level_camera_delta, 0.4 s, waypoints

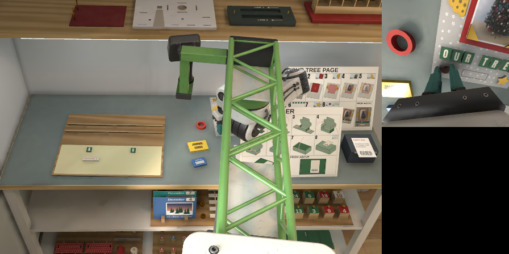R 194 1408 1448, 0 100 0, 89 0 45, 23. Base. Camera 2225, 2 69 72, 100 -3 0

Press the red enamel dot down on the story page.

R500494500500500500477 B500500500
